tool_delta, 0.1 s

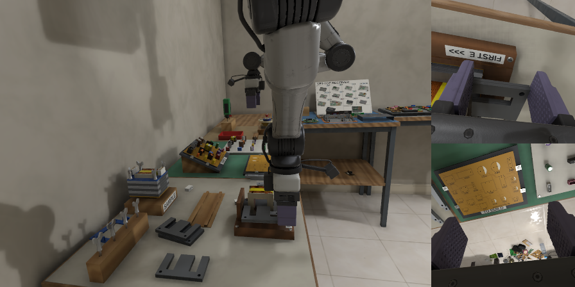R 154 125 1125, 0 100 0, 30 0 95, 94. L 142 314 547, 1 100 -1, -21 0 -98, 64. Base. Camera 379, -2 25 97, 100 7 0

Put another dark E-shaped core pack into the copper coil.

R500500500 L499500501500499500490 B500500500
